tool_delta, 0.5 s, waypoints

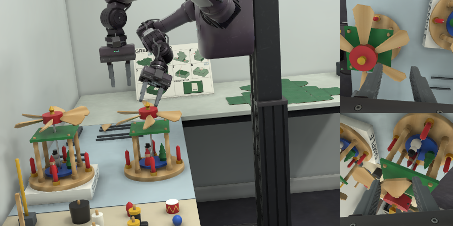R -114 431 1772, -30 70 -64, 88 47 11, 46. L -189 326 1628, 0 100 0, -100 0 -2, 40. Base. Camera 649, -2 26 96, 100 9 0

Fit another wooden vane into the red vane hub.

R493499506500500500489 L501500500500500499500 B500501500
